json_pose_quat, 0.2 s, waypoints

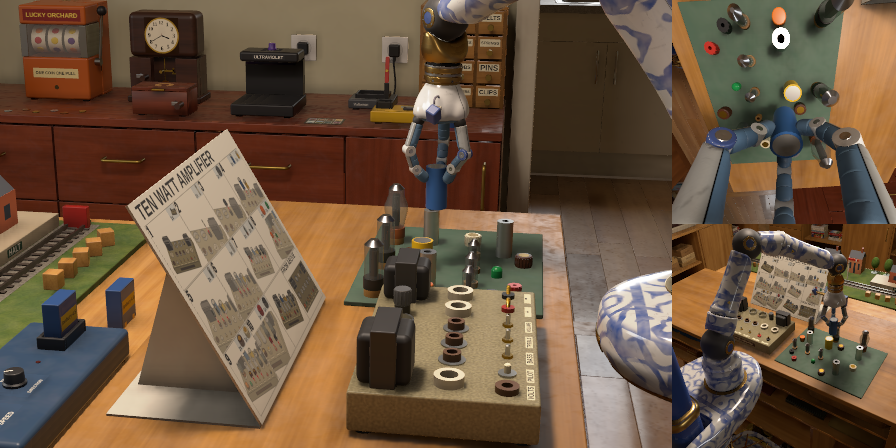R 480 -225 170, 2 -1 -100, 84 -54 2, 28, tips 0 -20 146, 20 12 146, -20 12 146. Base. Camera 341 1435 594, 17 -94 -30, -98 -18 0
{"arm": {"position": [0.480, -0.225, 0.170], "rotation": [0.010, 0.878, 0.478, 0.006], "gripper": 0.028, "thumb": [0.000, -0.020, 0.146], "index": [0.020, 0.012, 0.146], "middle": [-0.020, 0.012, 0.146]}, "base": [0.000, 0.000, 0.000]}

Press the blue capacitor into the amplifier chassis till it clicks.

{"arm": {"position": [0.464, -0.172, 0.168], "rotation": [0.005, 0.878, 0.478, 0.003], "gripper": 0.013, "thumb": [0.000, 0.005, 0.133], "index": [-0.011, -0.006, 0.126], "middle": [0.010, -0.005, 0.126]}}
